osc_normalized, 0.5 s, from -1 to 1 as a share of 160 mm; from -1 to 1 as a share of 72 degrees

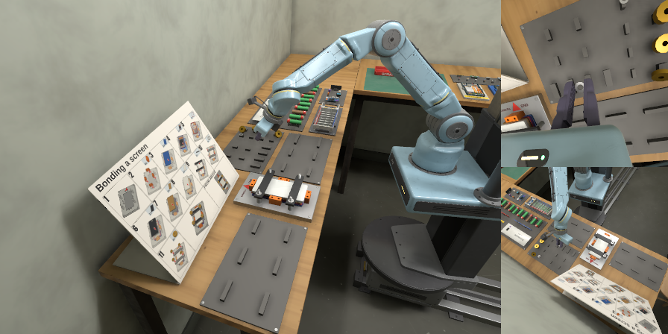R 715 112 84, 46 -13 -88, -27 -96 0, 14. Base. Camera 582 1012 619, 15 -79 -60, -99 -17 -3

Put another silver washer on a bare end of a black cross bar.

[-0.280, 0.667, 0.029, -0.002, -0.002, 0.138, 0.73, 0.000, 0.000, 0.000]
